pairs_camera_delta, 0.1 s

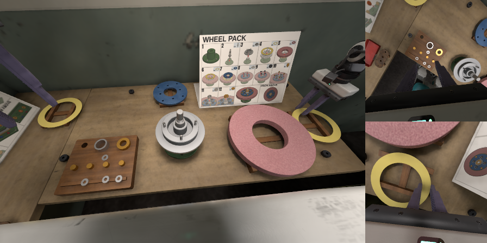R 549 -55 598, 0 59 81, -27 -78 56, 25. L -284 -24 240, 0 59 81, 65 -61 45, 56. Base. Head -5 54. Camera 480, 0 -59 -81

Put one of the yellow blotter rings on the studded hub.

R: position x=+0 y=-8 z=-11 rotation rx=+0.0 ry=+0.3 rz=+0.4 grip=-25 | L: rotation rx=+0.0 ry=-0.1 rz=+0.0 | head pan=-0.1 tilt=+0.0
